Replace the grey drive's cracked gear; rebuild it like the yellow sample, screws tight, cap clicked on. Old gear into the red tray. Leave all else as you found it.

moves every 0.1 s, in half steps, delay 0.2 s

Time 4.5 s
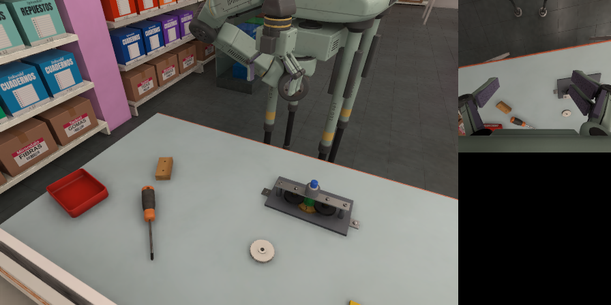C539 R528580419500600500579500439120e482556487

hold
R500494500
R500480500e500482500
R500462500e500464500
R500450500e500452500
R500448500e502452499
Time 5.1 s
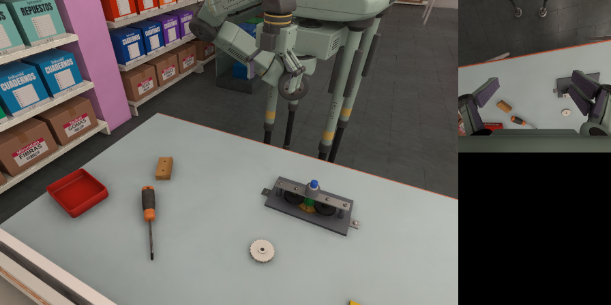C539 R528575419500600500579500439120e482553487

R500452500e502454499
R500464500e498460501
R500482500e497472502
R500496500
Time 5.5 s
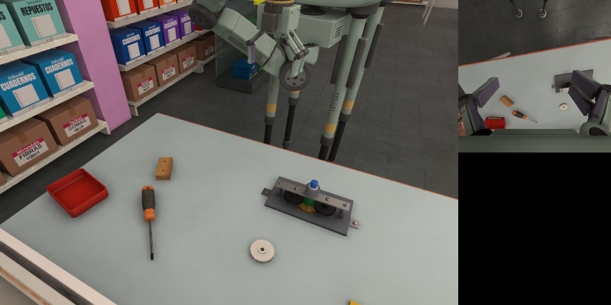C539 R528566419500600500579500439120e482543486

hold
hold
hold
hold
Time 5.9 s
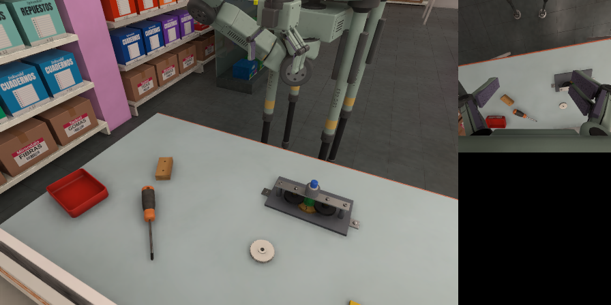C539 R528565419500600500579500439120e482542487

B504496501
B512489502
B521479505
B530472506
B536465508
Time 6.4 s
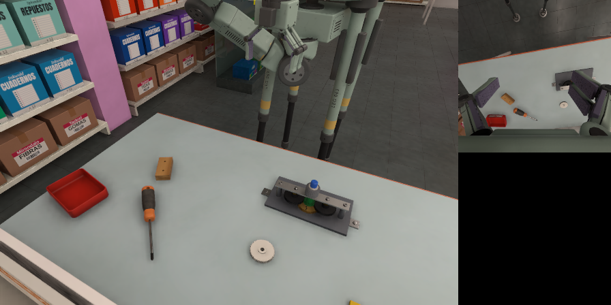C539 R523565417500600500580500439120e477542485

B538464508
B538463508
B535467507
B529472506
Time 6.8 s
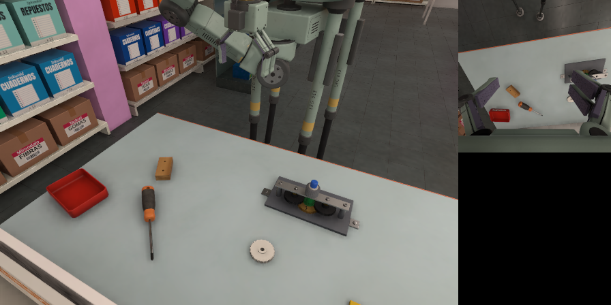C539 R504565413500600500581500441120e457542479

B521481505
B511490503
hold
hold
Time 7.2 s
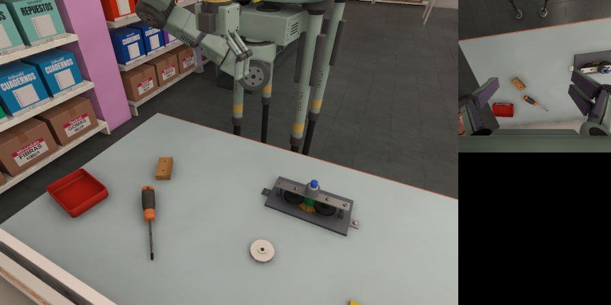C539 R493565409500600500582500443120e444542475

hold
hold
hold
hold
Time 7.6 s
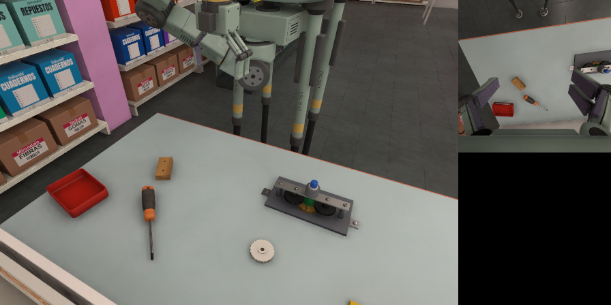C539 R493565409500600500582500443120e445542475

R502500499500502500460
R510506489500508500460
R522514479500516500460
R541526460500530500460e515478464
R559534443500542500460e509488430
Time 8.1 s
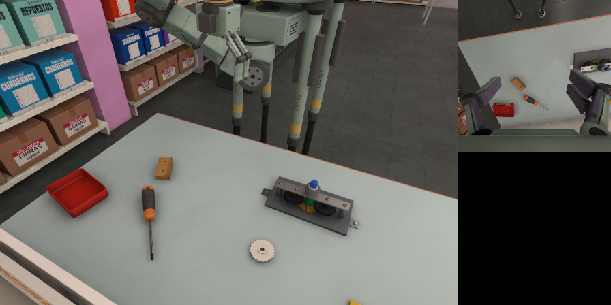C539 R495566407500600500578500438107e446540474

R567540431500552500460e506502399
R573544424500556500460e509512385
R574542426499556498465e515518383
R578542426497556499500e522526379
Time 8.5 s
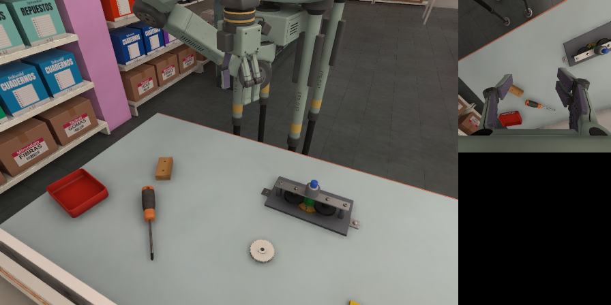C539 R508574394500600501553501415071e448539456

R575540425497556499500e528532382
R576540422497558499500e536540379
R574538423497558499500e544536391
R575538425497556499500e553530401
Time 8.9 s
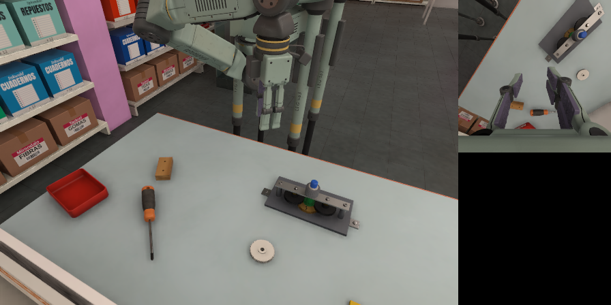C539 R524583379500600501515501401046e454545431

R575538425499556498500e560516416
R575538425499556498500e563516424
R570538431497552499500e561524429
R559540440497546499500e551524443
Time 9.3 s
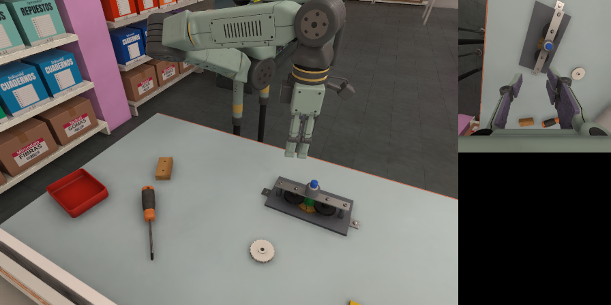C539 R540590363500600501475501403046e467549412

R537538462497530499500
R519532481499514498500
R504518495
hold
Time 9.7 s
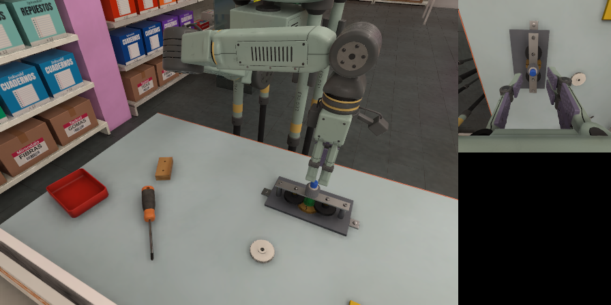C539 R549598355500600500454500411046e475553404

R499500498498500501500
hold
R498500501500500500483
R498502504
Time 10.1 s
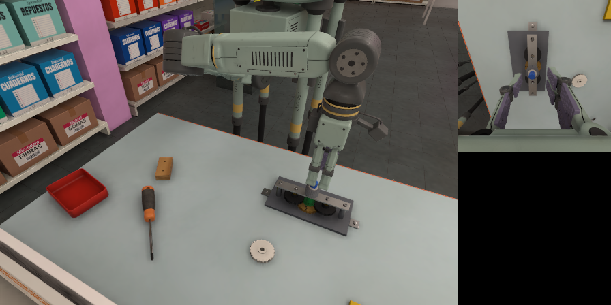C539 R549599355500600500454500411046e475553404

R497506509
R496516512
R495526510
R496536505
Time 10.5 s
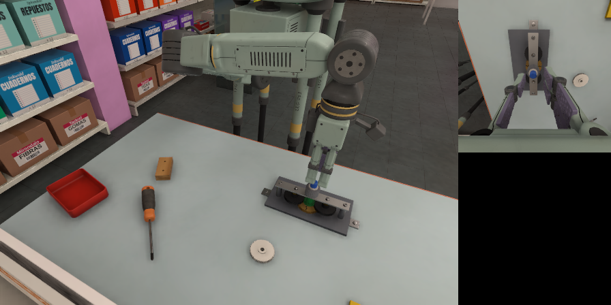C539 R548600356500600500454500411029e473554404

R498536501
R500524500
hold
hold
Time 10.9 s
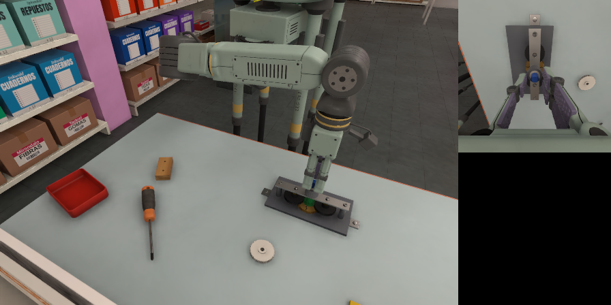C539 R548607357500600500454500411029e471556404

R501500502498500501471
hold
R500500500
hold
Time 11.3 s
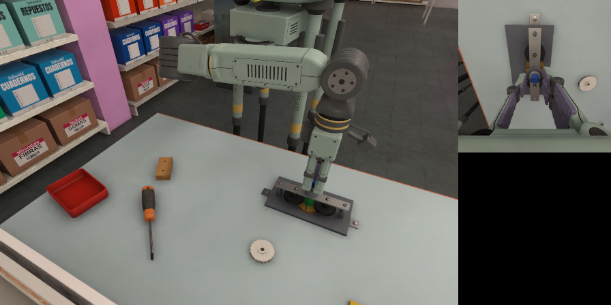C539 R548607357500600499454499411024e471556404

hold
hold
hold
hold
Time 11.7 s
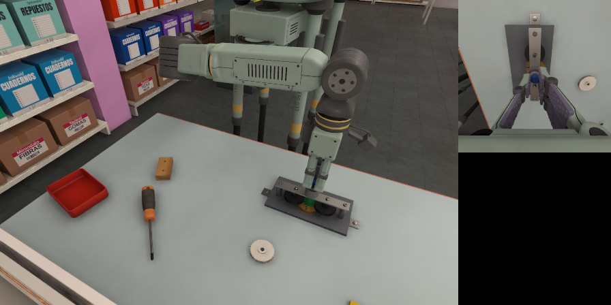C539 R548607357500600500454500411013e471556404

hold
hold
R500488500
R500476500
R500464500
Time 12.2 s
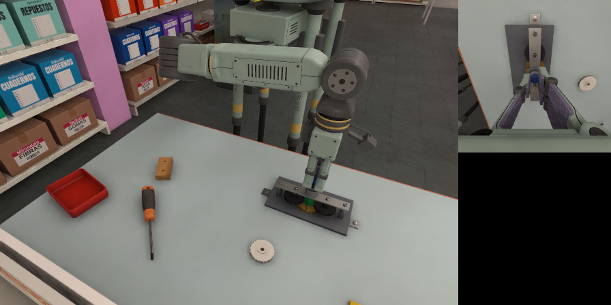C539 R548607357500600500454500411013e471556404

R500462504
R503482519
R504496540
R507508567
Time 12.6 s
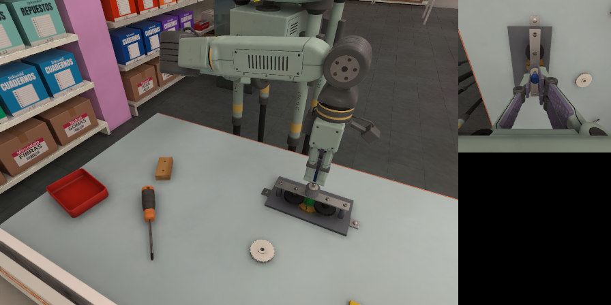C539 R548601358500600499454499411013e472553405

R509516580
R507516567e479516509
R505512549e484536494
R508520552e487532494
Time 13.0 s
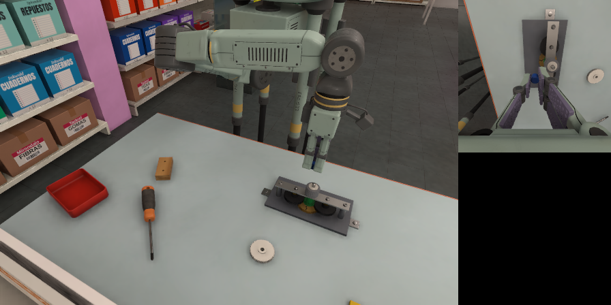C539 R549603371499600499454499411013e467553409

R508536568
R509560573
R507580562
R504582540
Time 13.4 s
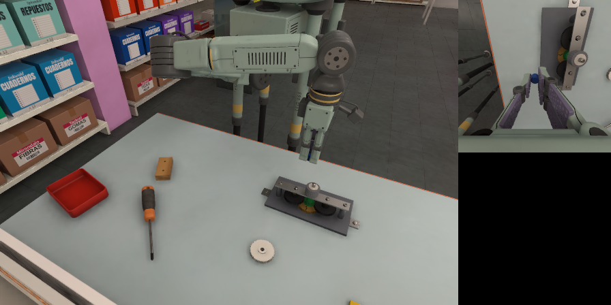C539 R551609384499600499454499411013e464558409

R503568519
R502546506
R500524500
R500508500
